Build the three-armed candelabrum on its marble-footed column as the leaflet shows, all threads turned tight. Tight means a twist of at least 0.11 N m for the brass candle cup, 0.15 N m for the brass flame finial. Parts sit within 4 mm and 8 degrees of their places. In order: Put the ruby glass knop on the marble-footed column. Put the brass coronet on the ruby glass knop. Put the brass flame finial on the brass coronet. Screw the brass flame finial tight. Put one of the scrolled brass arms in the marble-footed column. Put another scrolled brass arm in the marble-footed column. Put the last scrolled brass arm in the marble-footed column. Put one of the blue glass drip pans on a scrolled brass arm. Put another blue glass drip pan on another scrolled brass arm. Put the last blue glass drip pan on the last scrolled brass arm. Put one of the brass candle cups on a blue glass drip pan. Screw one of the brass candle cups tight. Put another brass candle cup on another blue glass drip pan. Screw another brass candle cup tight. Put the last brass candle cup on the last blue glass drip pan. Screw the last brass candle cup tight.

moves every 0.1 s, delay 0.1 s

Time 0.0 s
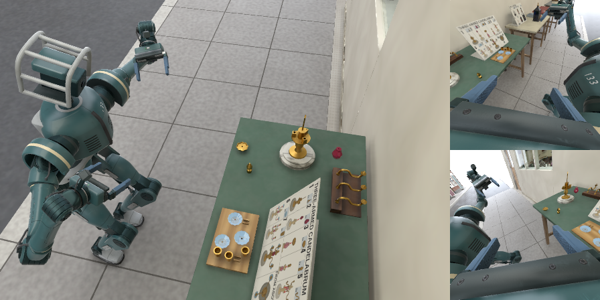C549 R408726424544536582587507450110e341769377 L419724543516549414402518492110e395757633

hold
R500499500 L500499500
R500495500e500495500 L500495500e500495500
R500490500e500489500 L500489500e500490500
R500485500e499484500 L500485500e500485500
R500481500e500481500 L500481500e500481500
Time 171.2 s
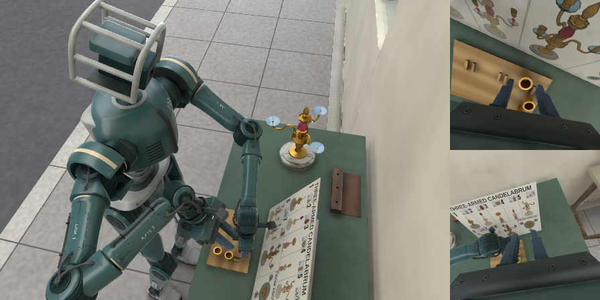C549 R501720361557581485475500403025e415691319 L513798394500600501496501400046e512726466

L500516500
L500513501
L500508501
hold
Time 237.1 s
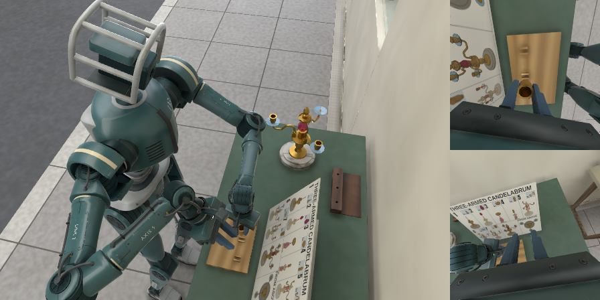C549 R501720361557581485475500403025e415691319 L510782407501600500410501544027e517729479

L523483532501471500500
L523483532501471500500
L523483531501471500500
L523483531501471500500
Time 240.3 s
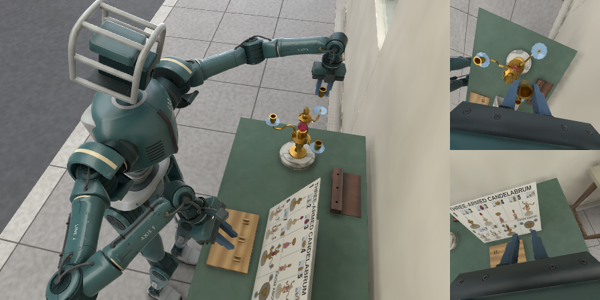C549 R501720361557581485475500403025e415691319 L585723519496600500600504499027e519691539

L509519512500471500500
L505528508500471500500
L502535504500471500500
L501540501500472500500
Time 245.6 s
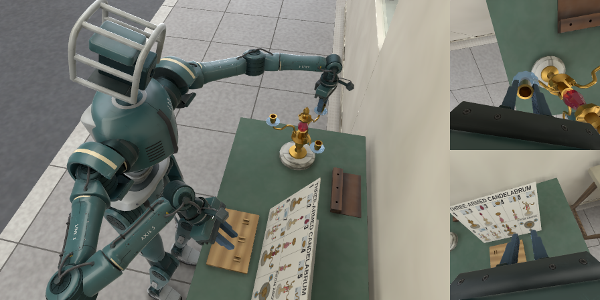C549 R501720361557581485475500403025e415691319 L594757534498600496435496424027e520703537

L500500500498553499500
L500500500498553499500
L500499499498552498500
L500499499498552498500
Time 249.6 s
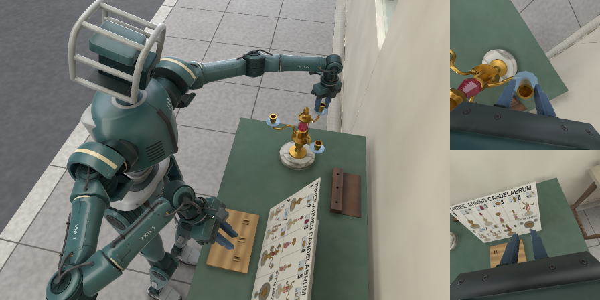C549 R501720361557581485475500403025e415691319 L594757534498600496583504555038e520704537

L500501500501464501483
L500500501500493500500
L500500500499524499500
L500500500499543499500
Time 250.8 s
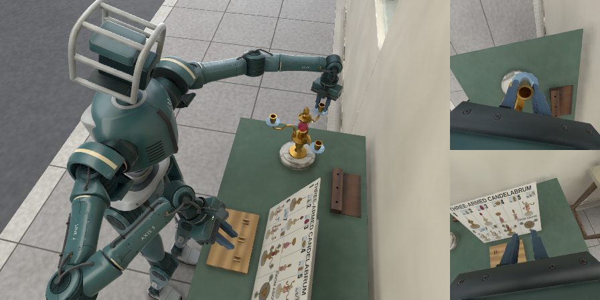C549 R501720361557581485475500403025e415691319 L594757534498600496567499426027e520704537

L500500500498555498500
L500500500498555498500
L500500500498555498500
L500500500498554498500
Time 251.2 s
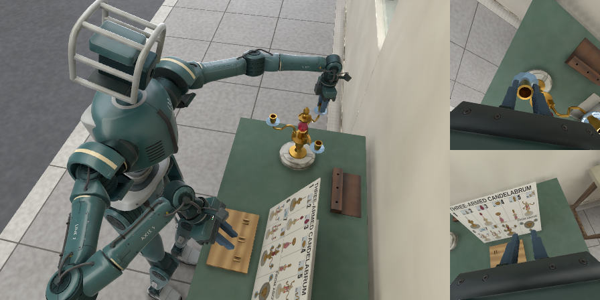C549 R501720361557581485475500403025e415691319 L594758534498600496490496401027e520703537

L500500500498554498500
L500500500498555498500
L500500500498555498500
L500500500498555498500
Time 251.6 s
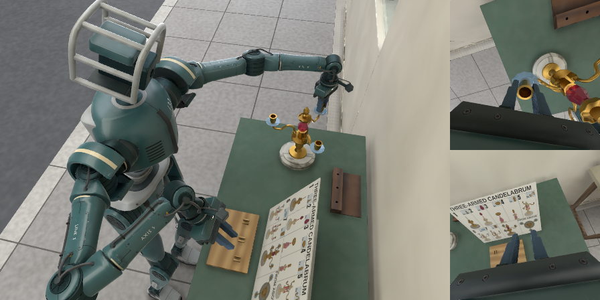C549 R501720361557581485475500403025e415691319 L594758535498600496427496432027e520703538

L500500500499555499500
L500500499499554499500
L500500499498554498500
L500500500498555498500
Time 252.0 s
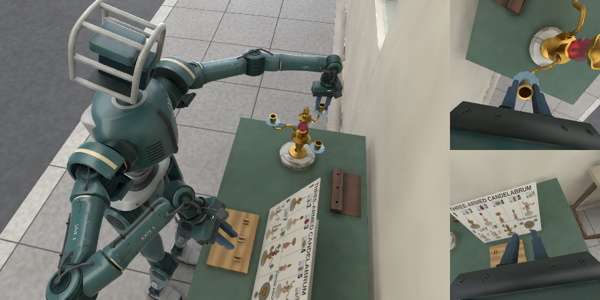C549 R501720361557581485475500403025e415691319 L594758534498600496402499519027e520703538

L500500500498555499500
L500500500498555499500
L500500500498553499500
L500500500499547499500
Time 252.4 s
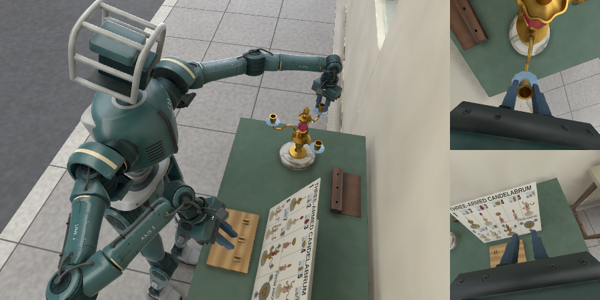C549 R501720361557581485475500403025e415691319 L594758534498600496440502580027e520703537

L500499500499539499500
L500500500499523499500
hold
L500500500500501500500
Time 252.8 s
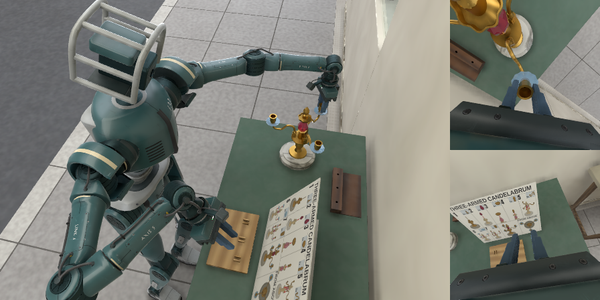C549 R501720361557581485475500403025e415691319 L594758534498600496482504598027e520703537

hold
L500500500500497500511
L500500500500484501500
L500500500501468501500
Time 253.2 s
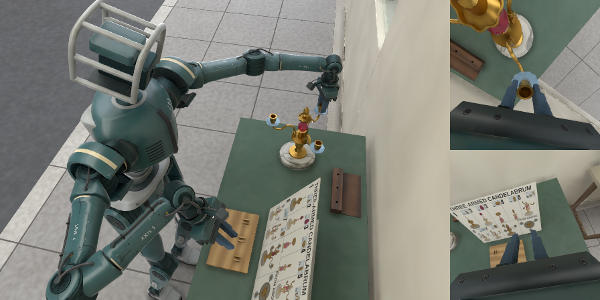C549 R501720361557581485475500403025e415691319 L594758534498600496477504597034e520703537

L500499500502456501500
L500500500502449502500
L500500500501446502500
L500500500502445501500
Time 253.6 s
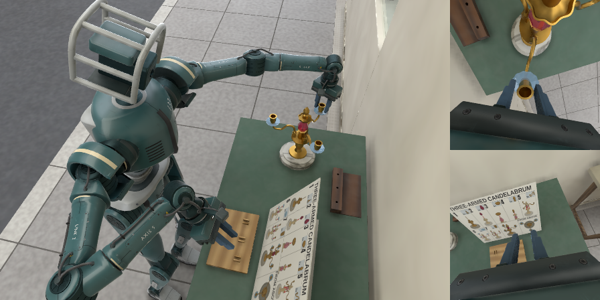C549 R501720361557581485475500403025e415691319 L594758534498600496421501561038e520703537

L499500501502445502500
L500500500501446502500
L500500500502446502500
L500501500502445502500
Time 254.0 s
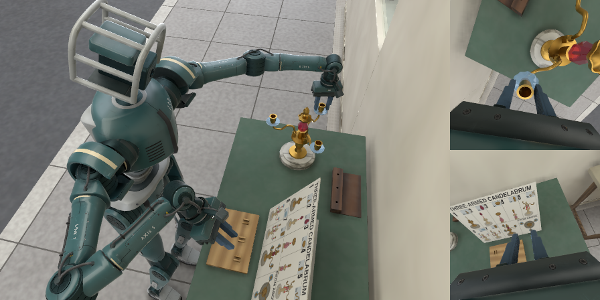C549 R501720361557581485475500403025e415691319 L594757535498600496404497472038e520703537

L500500500502445501500
L500500500502446501500
L500500500502446502500
L500500500501445502500
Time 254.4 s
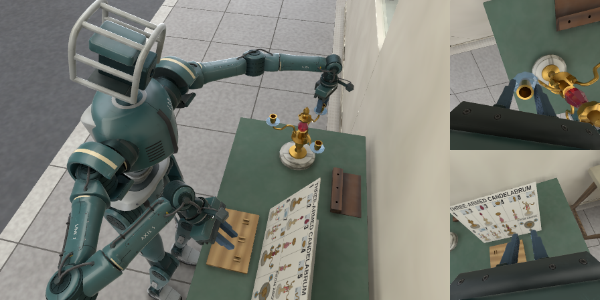C549 R501720361557581485475500403025e415691319 L594758535498600496447496415038e520703537

L500500500502445501500
L499500500502445502500
L500500500501445502500
L500500500502446502500
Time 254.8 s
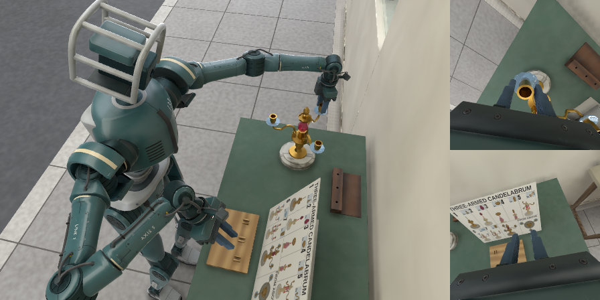C549 R501720361557581485475500403025e415691319 L594758534498600496528496404038e520704537

L500500500502446502500
L500500499502445502500
L500500500502445502500
L500500500502446502500
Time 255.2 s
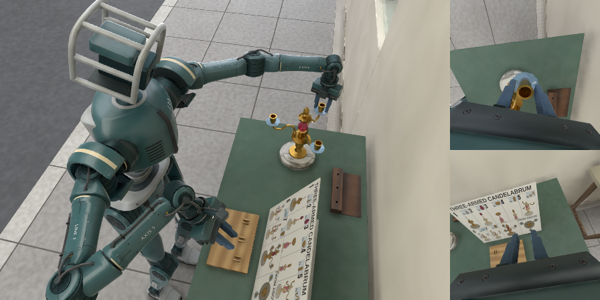C549 R501720361557581485475500403025e415691319 L594758534498600496594501466038e520704537

L500500500502446501500
L500500500502445501500
L500500501502445502500
L500500500501446502500
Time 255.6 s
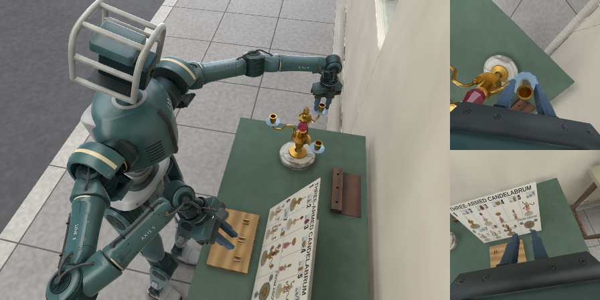C549 R501720361557581485475500403025e415691319 L594758535498600496593503537038e520704537

L500500499501452501500
L500500500501464501483
L500500500500494501500
L500500499499524499500
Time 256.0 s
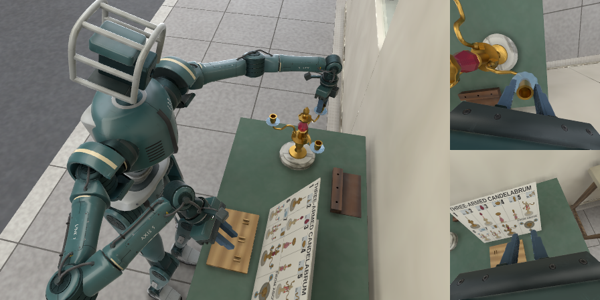C549 R501720361557581485475500403025e415691319 L594758534498600496559505581027e520704537

L500500500499543498500
L499500500499552499500
L500500500498554499500
L500500500498555498490
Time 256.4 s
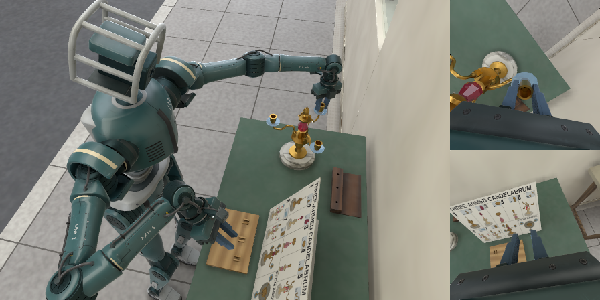C549 R501720361557581485475500403025e415691319 L594758534498600496595503531027e520704537

L500500500498555498500
L500500500498555498500
L500500500498555498500
L500500500498554498500
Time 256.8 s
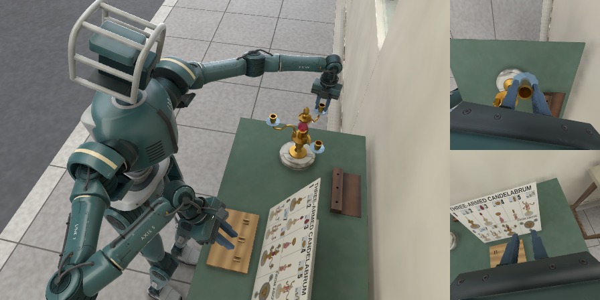C549 R501720361557581485475500403025e415691319 L594758534498600496581499442027e520704537

L500500500498554498500
L500500500499555498500
L500500500499555498500
L500500500498555498500
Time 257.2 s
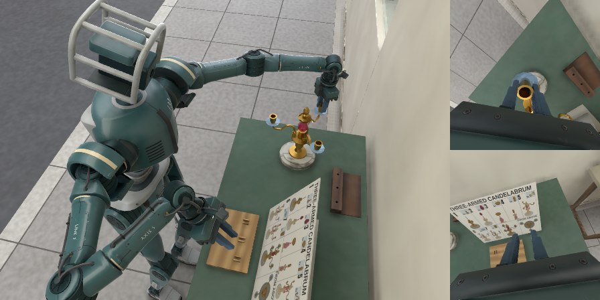C549 R501720361557581485475500403025e415691319 L594758534498600496522497402027e520704537

L500500500498554498500
L500500500498554498500
L500500500498555498500
L500500500498555498500
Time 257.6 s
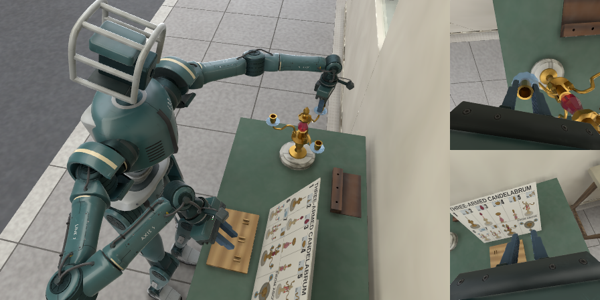C549 R501720361557581485475500403025e415691319 L594758534498600496443495418027e520703538

L500500500499555498500
L500500500499555498500
L501500500498554499500
L501500500498554499500
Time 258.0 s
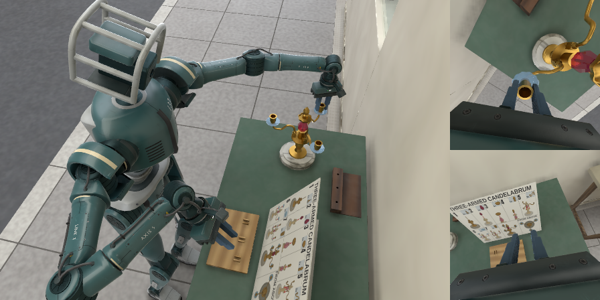C549 R501720361557581485475500403025e415691319 L594758535498600496401498488027e520703538

L500500500498555498500
L500500500498555498500
L500500500498554498500
L500500500499553498500
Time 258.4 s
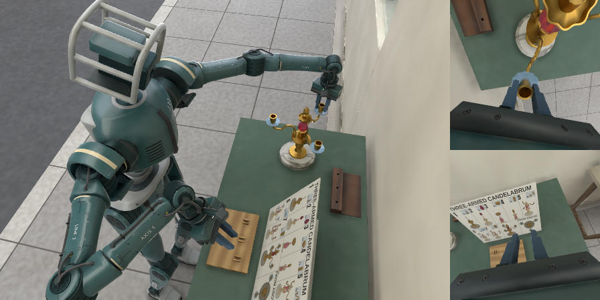C549 R501720361557581485475500403025e415691319 L594758534498600496431502573027e520703537

L500500500499548499500
L500500500499539499500
L500500500499523499500
hold
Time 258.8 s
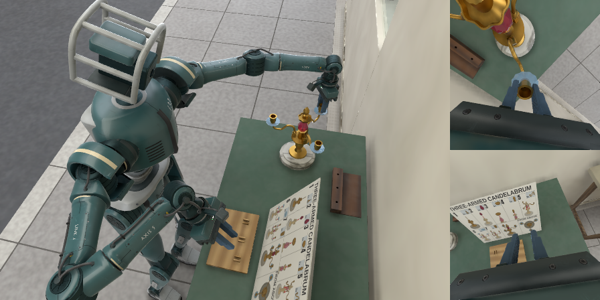C549 R501720361557581485475500403025e415691319 L594758534498600496481504598027e520703537

L500500500500501500500
hold
L500500500500497500511
L500500500501484501500
